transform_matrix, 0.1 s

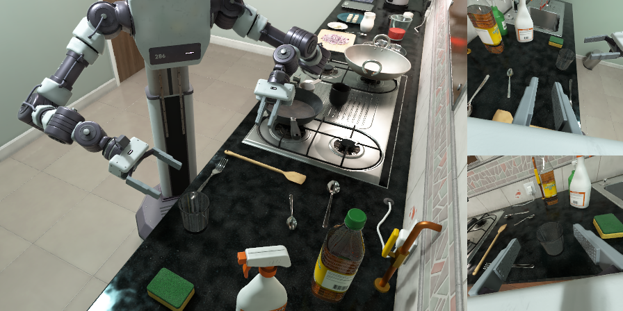R 606 -138 151, 61 72 -33, 76 -65 -2, 104. L 544 159 215, 63 -56 -53, -69 -72 -6, 26. Camera 1248 -202 775, -71 28 -65, 34 94 3
right matrix: 0.233 0.761 0.606 0.606 0.239 -0.649 0.723 -0.138 0.943 -0.023 -0.333 0.151; gripper: 0.104
left matrix: 0.352 -0.690 0.633 0.544 -0.407 -0.722 -0.560 0.159 0.843 -0.061 -0.534 0.215; gripper: 0.026

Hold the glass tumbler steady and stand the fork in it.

right matrix: 0.229 0.738 0.635 0.619 0.252 -0.675 0.693 -0.127 0.940 0.001 -0.340 0.130
left matrix: 0.405 -0.707 0.580 0.537 -0.468 -0.705 -0.532 0.116 0.785 -0.056 -0.616 0.182
